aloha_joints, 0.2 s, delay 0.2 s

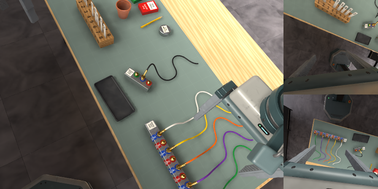R joints 115 20 -92 86 113 -98 67, 604 -58 320, 0 0 -100, 0 100 0, 128. L joints 34 97 -25 101 112 -95 32, 413 590 191, 1 -25 -97, 38 -89 24, 128. Torso joints 631. Camera 375 1 731, 33 26 -91, 80 -58 13
[0.599, 1.701, -0.443, 1.763, 1.956, -1.651, 0.553, 1.00, 2.010, 0.348, -1.603, 1.499, 1.975, -1.714, 1.174, 1.00, 0.631]

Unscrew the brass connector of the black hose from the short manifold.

[0.758, 1.517, -0.563, 1.811, 1.867, -1.705, 0.650, 1.00, 2.009, 0.348, -1.603, 1.501, 1.975, -1.713, 1.175, 1.00, 0.632]
